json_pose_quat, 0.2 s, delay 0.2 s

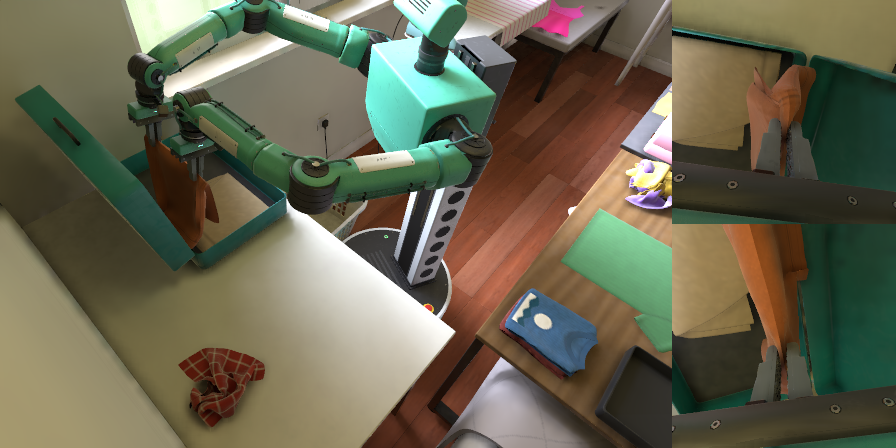R 782 -218 1084, 18 8 -98, 89 41 20, 7. L 697 -46 1081, 18 8 -98, 89 41 20, 7. Base. Camera 690 845 1896, -27 -58 -77, -93 37 5
{"right": {"position": [0.782, -0.218, 1.084], "rotation": [0.054, 0.536, 0.839, 0.084], "gripper": 0.007}, "left": {"position": [0.697, -0.046, 1.081], "rotation": [0.055, 0.535, 0.839, 0.082], "gripper": 0.007}, "base": [0.000, 0.000, 0.000]}

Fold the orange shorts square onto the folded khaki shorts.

{"right": {"position": [0.758, -0.229, 1.059], "rotation": [0.050, 0.536, 0.839, 0.076], "gripper": 0.006}, "left": {"position": [0.672, -0.057, 1.056], "rotation": [0.050, 0.535, 0.840, 0.074], "gripper": 0.005}}
